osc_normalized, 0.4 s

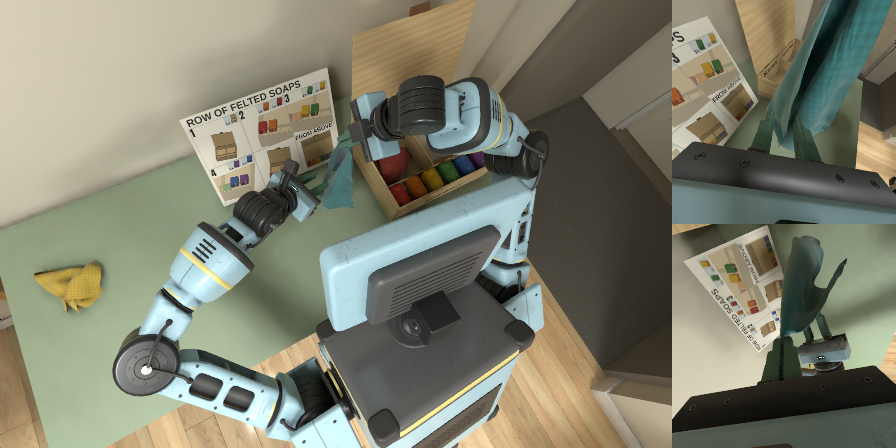R 507 -48 1261, 40 28 -87, -91 14 -38, 2. L 509 4 1113, 25 -80 -55, -96 -29 -1, 26. Base. Camera 224 201 1868, 22 -23 -95, -49 -87 10

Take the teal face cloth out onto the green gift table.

[0.000, 0.000, 0.000, 0.000, 0.000, 0.000, 0.93, 0.040, -0.114, -0.090, 0.000, 0.000, 0.000, 0.54, 0.000, 0.000, 0.000]
